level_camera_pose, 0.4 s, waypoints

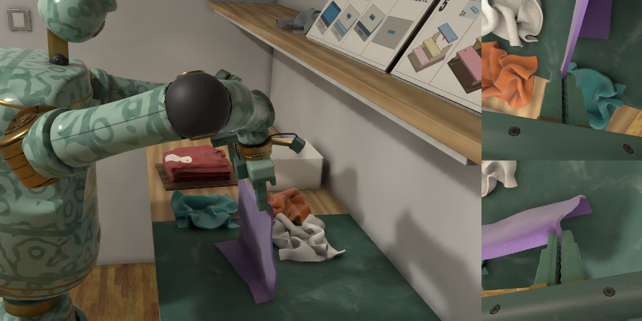R 70 464 1008, 17 97 17, 20 13 -97, 2. L 18 482 1260, 20 98 5, -96 21 -20, 3. Base. Camera 693, 2 35 94, 100 -5 0
R517616502517597517520513403002 L505620565520598505404521480003 B500500500

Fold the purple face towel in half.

R525624503518597517520513403000 L512629567521598505404521480000
